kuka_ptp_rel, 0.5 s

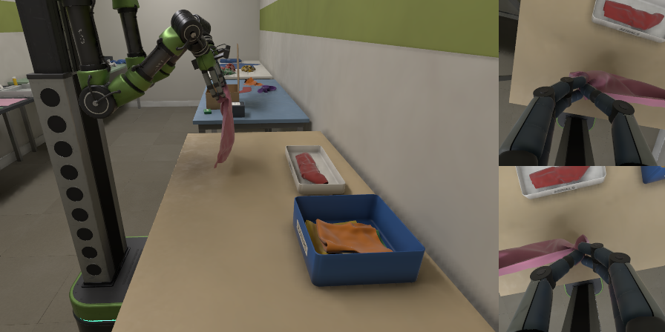R joints -4 -5 138 37 -102 112, 449 -138 314, 34 -3 -94, -12 -99 -2, 0, tips 0 -6 145, 12 3 146, -12 5 146. L joints -13 -4 137 32 -98 118, 449 91 314, 34 3 -94, 13 -99 2, 0, tips 0 6 145, 12 -3 145, -12 -4 146. Torso joints 732. Base. Camera 497 -1219 524, 4 91 -40, 100 -5 0

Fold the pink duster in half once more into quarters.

R: PTP_REL {A1 -0.14, A2 -0.02, A3 0.91, A4 -0.15, A5 -0.28, A6 0.41}
L: PTP_REL {A1 -0.48, A2 -0.05, A3 1.05, A4 -0.76, A5 -0.21, A6 0.67}
L: GRIP(0.5)
